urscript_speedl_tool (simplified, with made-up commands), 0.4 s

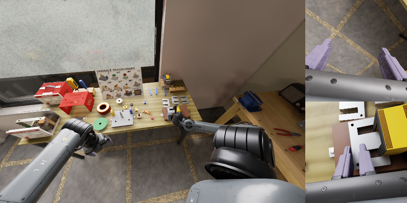R 153 771 466, -9 73 67, 99 0 13, 16. L -296 641 155, 0 100 1, 78 -1 63, 94. Base. Head -58 52. Camera 1671, 0 79 62, 100 0 0

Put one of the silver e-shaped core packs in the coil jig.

right: speedl(in_tool([-0.003, 0.037, 0.004, 0.01, -0.01, 0.01]), a=5)
right: rq_move(170)
left: speedl(in_tool([0.000, 0.000, 0.000, 0.00, 0.00, 0.00]), a=5)
left: rq_move(0)
set_base([0.000, 0.000, 0.000])
set_head([0.00, 0.00])
